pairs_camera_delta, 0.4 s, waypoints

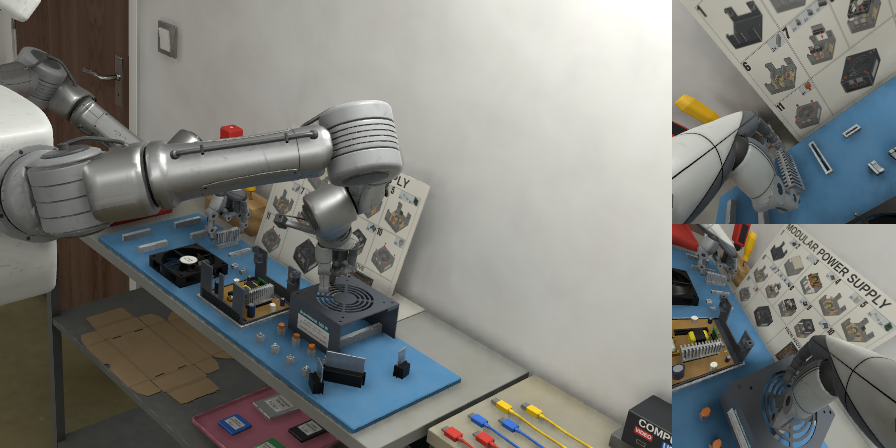R -12 118 1736, -9 91 41, 32 -36 88, 9, tips 17 33 123, 18 69 123, 7 47 80, -11 43 71. L -245 17 2064, -9 91 41, -74 21 -64, 37, tips 13 -14 134, 16 -88 135, 7 -47 80, -11 -44 71. Base. Camera 922, 9 -91 -41

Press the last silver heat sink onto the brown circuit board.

R: position x=+0 y=+0 z=+0 rotation rx=-0.1 ry=+0.6 rz=+0.2 grip=-1 thumb thumb_x=+0 thumb_y=+0 thumb_z=+0 index index_x=+0 index_y=-1 index_z=+1 middle middle_x=+0 middle_y=+0 middle_z=-1 ring ring_x=+0 ring_y=+0 ring_z=+0 | L: position x=+0 y=+1 z=+0 rotation rx=-0.7 ry=-0.3 rz=+0.4 grip=-18 thumb thumb_x=+2 thumb_y=-34 thumb_z=-7 index index_x=+3 index_y=+34 index_z=-8 middle middle_x=+0 middle_y=+0 middle_z=-6 ring ring_x=+0 ring_y=+0 ring_z=-5 | base forward=+0 left=+0 turn_left=+0.0
